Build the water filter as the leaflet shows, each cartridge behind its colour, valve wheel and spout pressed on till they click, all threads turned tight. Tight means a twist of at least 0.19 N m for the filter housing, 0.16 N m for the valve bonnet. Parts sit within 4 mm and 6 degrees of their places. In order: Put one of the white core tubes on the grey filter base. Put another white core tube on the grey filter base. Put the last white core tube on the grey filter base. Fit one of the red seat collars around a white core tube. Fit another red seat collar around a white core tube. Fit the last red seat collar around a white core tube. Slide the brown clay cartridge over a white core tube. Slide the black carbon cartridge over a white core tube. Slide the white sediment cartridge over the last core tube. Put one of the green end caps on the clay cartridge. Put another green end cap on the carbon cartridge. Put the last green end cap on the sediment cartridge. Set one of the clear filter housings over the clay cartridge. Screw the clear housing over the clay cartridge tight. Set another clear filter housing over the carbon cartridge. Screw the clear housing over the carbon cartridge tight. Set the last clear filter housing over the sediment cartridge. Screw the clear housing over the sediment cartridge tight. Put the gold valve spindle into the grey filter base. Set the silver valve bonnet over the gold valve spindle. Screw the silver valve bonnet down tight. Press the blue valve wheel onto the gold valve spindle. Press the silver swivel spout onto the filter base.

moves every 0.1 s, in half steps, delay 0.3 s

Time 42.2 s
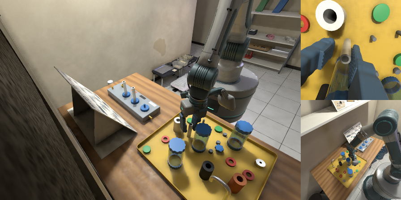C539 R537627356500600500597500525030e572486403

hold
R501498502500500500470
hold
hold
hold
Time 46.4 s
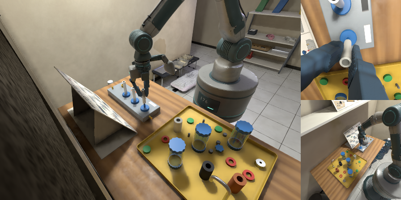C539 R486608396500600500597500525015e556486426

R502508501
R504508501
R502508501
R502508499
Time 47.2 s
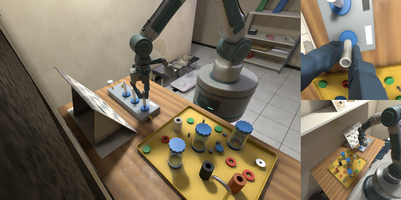C539 R486612396500600500597500525015e554487425

R504508501
R504508501
R502508501
R502508501
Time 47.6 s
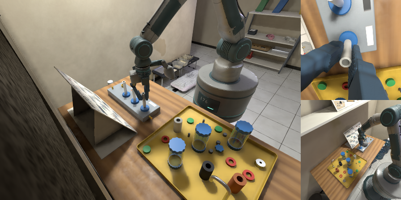C539 R486614396500600500597500525015e553488425

hold
R502498501
hold
hold
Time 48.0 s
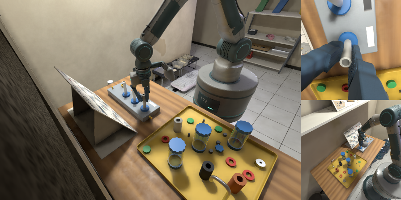C539 R486616396500600500597500525015e552488424

hold
hold
hold
R502498501500500500511
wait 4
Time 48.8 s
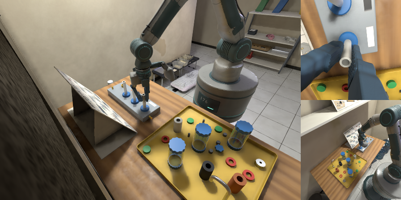C539 R486616396500600500597500525015e552488425

hold
R506496500500500500517
R508494500
R508482502
R504468501
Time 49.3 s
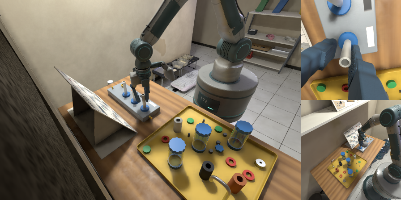C539 R486616396500600500597500525030e552488425

R502454501
R502446499
R508440494
R515440483500498500500
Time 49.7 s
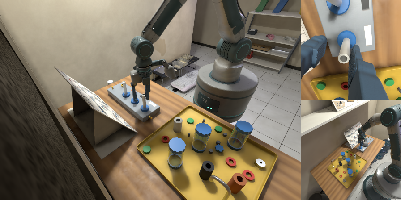C539 R487612396500600500597500525043e555486426

R527452460501496498500
R540468436501492496500
R552496419502490494500
R555518414502490494500
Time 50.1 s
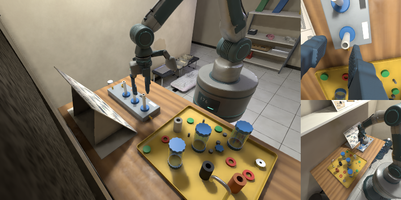C539 R488600393500600499597500526043e562482427

R553540418502490494500
R550552424501492496500
R547564430499492496500
R545570433499492496500
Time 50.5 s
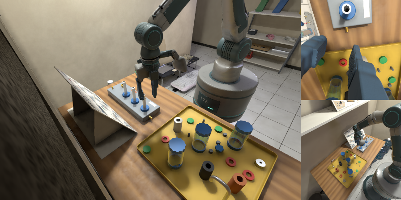C539 R498601377504600502595496532043e563484418

R540576438500492496500
R536578445500494496500
R529576460499496497500
R519568473498496499500
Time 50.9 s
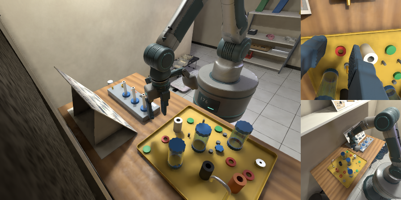C539 R508615362507600503592493538043e559491407

R512552487
R504534495
R502514501500500500500
hold
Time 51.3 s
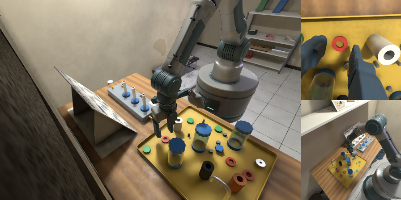C539 R513630354508600504591491541043e555498398

hold
hold
hold
R499498502
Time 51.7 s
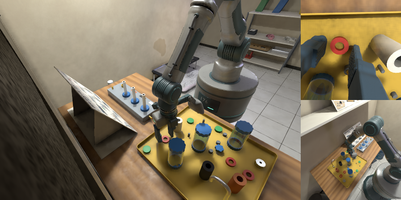C539 R513634354508600504591491541043e555499397

hold
hold
R501498503
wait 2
R500500500
R500504500
R500506500
R500506500
R502506501
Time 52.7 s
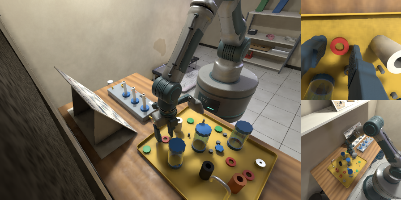C539 R513634354508600504591491541043e554500397

R502508501
R501508503
R499508502
R501508503
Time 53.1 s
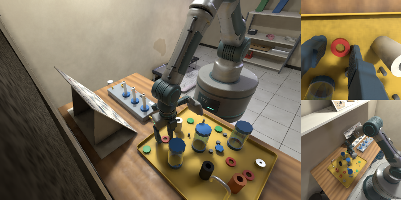C539 R513636354508600504591491541043e553501396

R502508501
R502506501
R500506500
R501504503
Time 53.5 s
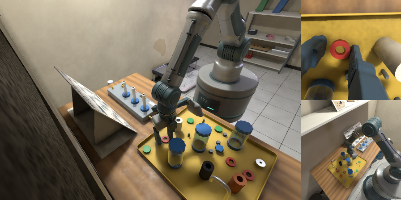C539 R513638354508600504591491541043e553502396

R501498503
hold
hold
hold
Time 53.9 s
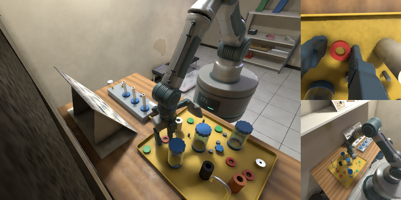C539 R513639354508600504591492541042e552502395

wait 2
R502498501500500500460
R502498501500500500460
R502498501500500500460
R501498503500500500466
R501494503
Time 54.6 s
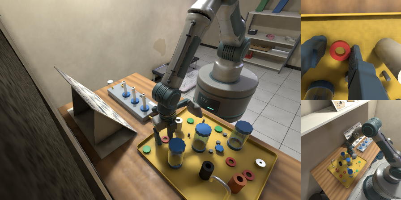C539 R513639354508600504591491541041e552502395

R500476504
R497454507
R485430524
R471418542
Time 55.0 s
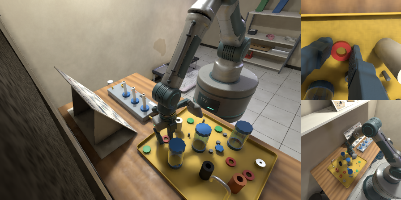C539 R513638354508600504591491541033e553501396

R458418563
R451426575
R446434581
R442440584
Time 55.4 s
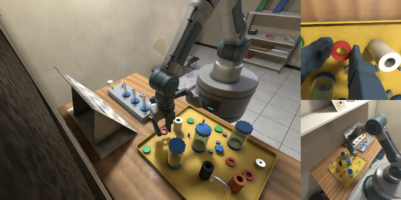C539 R509624359508600503591492541033e556493405

R442444586
R440444585
R442446586
R442448586
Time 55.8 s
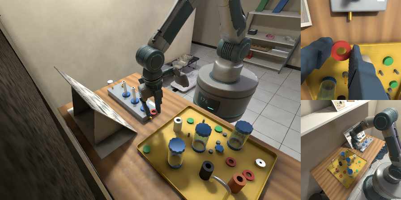C539 R497611376508600503591491541033e556488417

R441454588
R437458591
R437468593
R437478593
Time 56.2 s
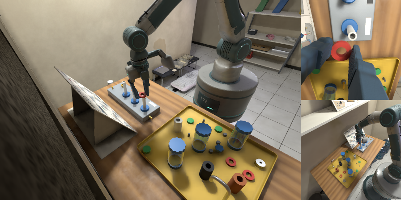C539 R484600394508600503591491541033e554487426

R437492593
R438504591
R447524578
R461538557
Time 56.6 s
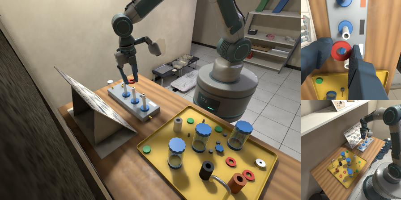C539 R470595413508600503591491541033e548489434

R480540531
R493530512
R501514503
hold
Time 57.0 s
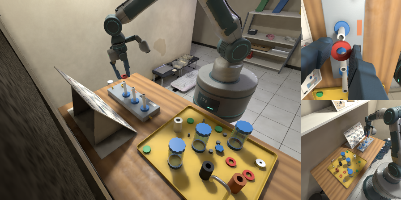C539 R460601428509600503591491541033e539495438

hold
hold
R503498499
hold
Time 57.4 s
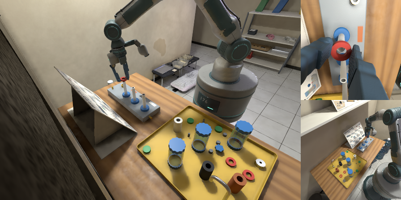C539 R459604429508600504591491541033e539495438

R505498498
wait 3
R503498499
R501502498501500498500
R501504498502500496500
R501506498
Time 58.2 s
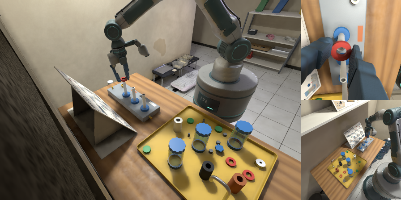C539 R460604429508600504591491541033e539495438

R503506499
R502506501
R502506501
R502506501
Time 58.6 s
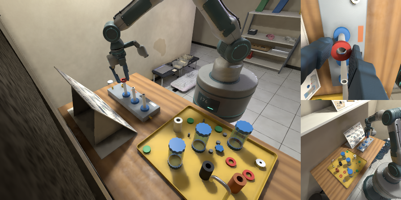C539 R459606428510599504591489541033e537497438

R504504500
hold
hold
hold
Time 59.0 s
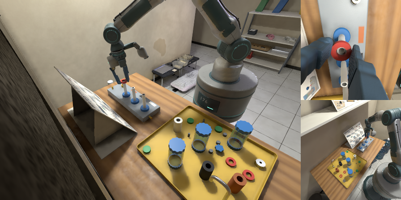C539 R459607428510599504591489541033e536497438

hold
R503516499
R503536499
R503560499
R502570501500500500500
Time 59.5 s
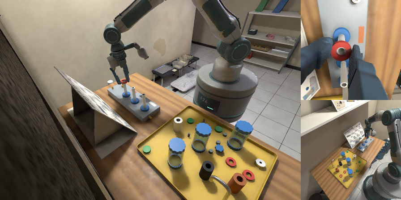C539 R459608428510599504591490541033e536498437

R502566501
R502550501
R503530499
R504518500
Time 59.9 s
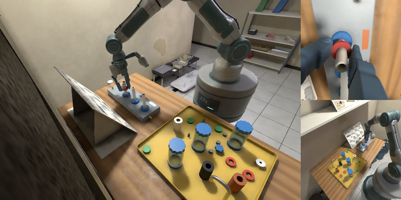C539 R459622428510599504590489541033e531503437

R503506499
hold
hold
R502498501500500500512
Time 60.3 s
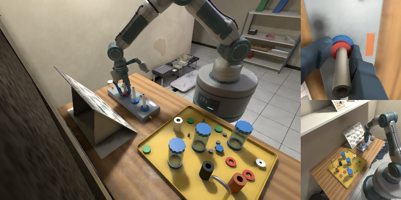C539 R459627428510599504591489541033e529505436

hold
hold
hold
hold
hold
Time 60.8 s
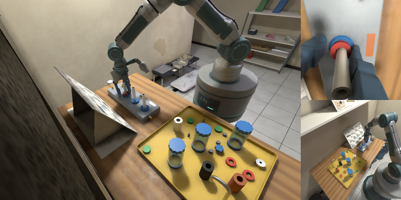C539 R459628428510599504591489541045e529506436

R506496500
R510494502
R508480501
R504466500
R503450499
R504442500
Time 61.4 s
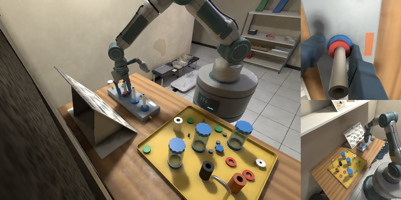C539 R460626429510599504591489541045e530504437

R502434501
R502436501
R502436501
R505436498
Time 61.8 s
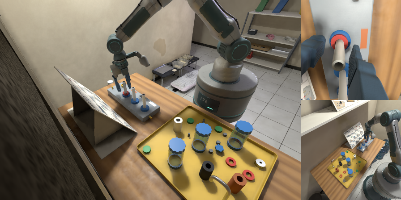C539 R460615429510599504591489541045e534500437

R516430487
R533428473
R557438452
R575454434
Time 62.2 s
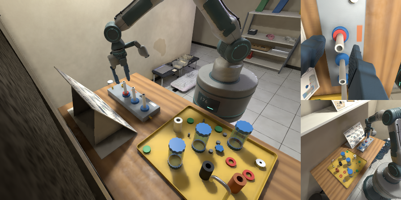C539 R461602428510599504591489541045e540495438

R584472424
R586484423
R588494424
R589498422
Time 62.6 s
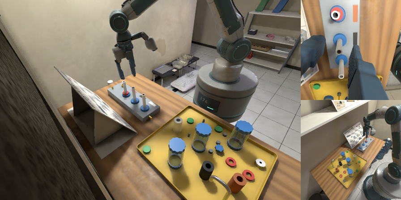C539 R474592415509599505591490541045e552486434

R589500422
R589502422498500499500
R589506422
R589508422
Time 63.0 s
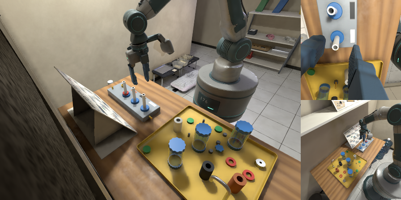C539 R492592400509599505591489541045e563481429

R587510422
R587512422498500499500
R586514423
R586516423
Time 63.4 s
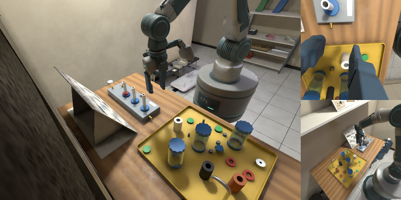C539 R510593383509599505591490541045e572478425

R586516423
R587516422498500499500
R586518423
R585518423
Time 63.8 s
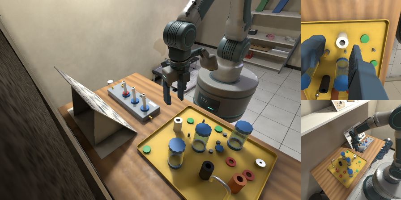C539 R528597367509600505591490541045e578478420

R585518423
R584518423
R586520423
R586526425498500499500
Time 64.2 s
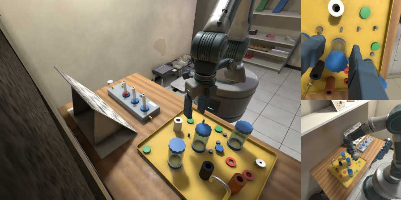C539 R545601351508600505591490541045e582479412

R580538427
R574554433
R560574445496500498500
R548588457
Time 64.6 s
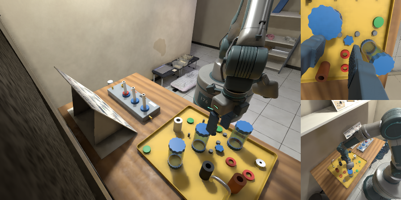C539 R563606336508600505591491541045e586483402

R531592472
R518586484
R507564494
R503540499
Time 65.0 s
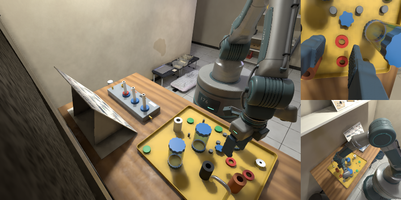C539 R573623326508600505591491541045e587491388

R501518503
R501506503
hold
hold
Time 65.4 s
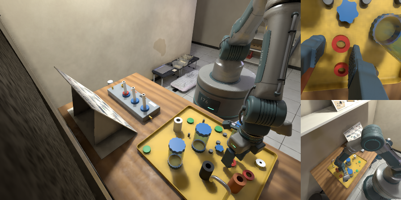C539 R574634325509600504591490541045e586496382

hold
hold
R498496506
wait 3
R501498503500500500497
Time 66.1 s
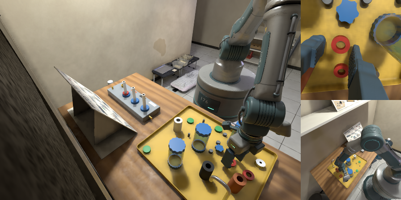C539 R574634325509600504591491541045e586496382

R501502503
R500506504
R500510504
R498510504499500502500
R499510502
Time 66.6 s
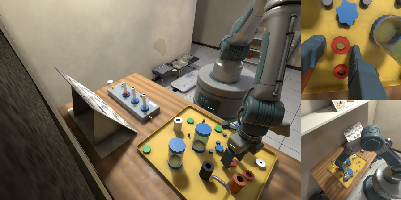C539 R574635326509600504591491541042e586496382

R501508503
R501508503
R501508503
R501510503
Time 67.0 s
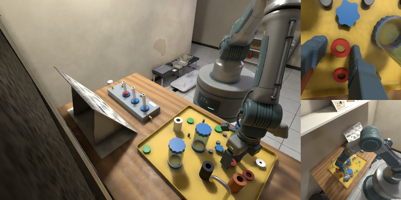C539 R574637326508600504591491541042e586498381

R499508502
hold
R501496503
hold
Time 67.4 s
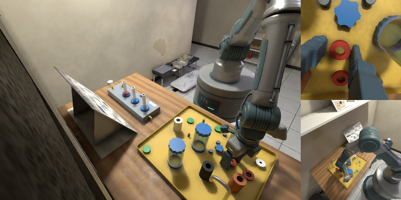C539 R574639326508600503591492541042e585499380

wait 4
R499498502500500500460
R499498502500500500460
R499498502500500500460
R500498504500500500461
hold
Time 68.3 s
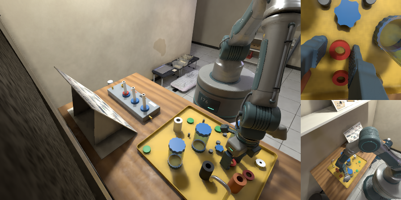C539 R574639326508600504591491541039e585499380

hold
R499488502
R499468502
R498440506
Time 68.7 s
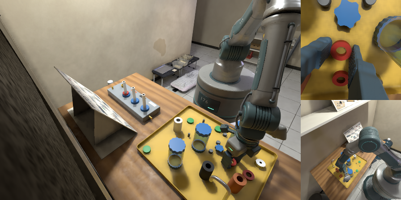C539 R574639326508600504591491541034e585499380

R493414510
R481398518
R468394530
R453404543
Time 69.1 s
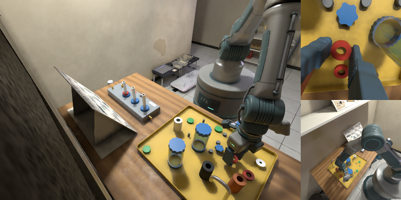C539 R573628327508600503591492541034e587493386

R440420555
R429438565
R419456572
R416468575
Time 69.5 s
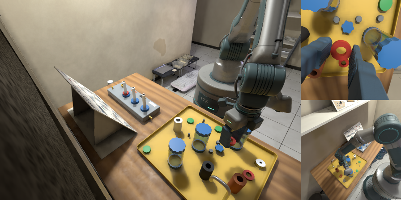C539 R564609334508600503591491541034e586483401

R414472576
R413474578
R415478579
R415480579
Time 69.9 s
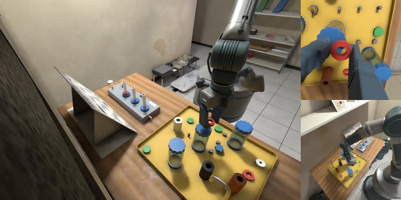C539 R547601349509600503591491541034e583479412

R413482578
R411482577
R411484577
R413486578
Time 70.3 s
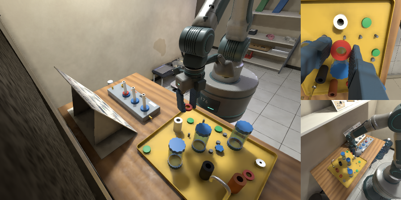C539 R529597365509600503591491541034e578478420

R413490578
R413492578
R411492577
R413494578
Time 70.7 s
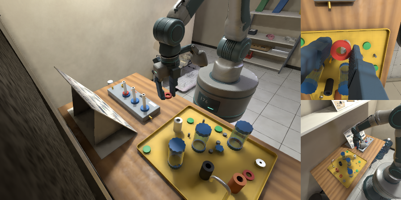C539 R511594380509600503591491541034e572479425

R413496578
R413500578
R413508578
R420524571
